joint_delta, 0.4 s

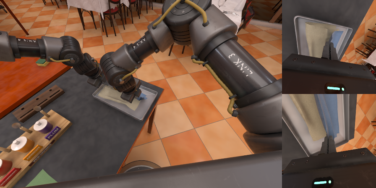R joints 107 -12 -122 99 -71 -2 144, 500 -26 78, 31 -22 -93, 76 -53 38, 2. L joints 103 23 -122 96 -45 -5 -142, 613 135 78, 30 -22 -93, 76 -53 38, 2. Torso joints 658. Base. Head -7 53. Camera 124 -9 586, 60 -7 -80, -12 -99 0

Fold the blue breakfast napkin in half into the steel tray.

R473474496499496482531501 L481522491533514464495501 B500500500
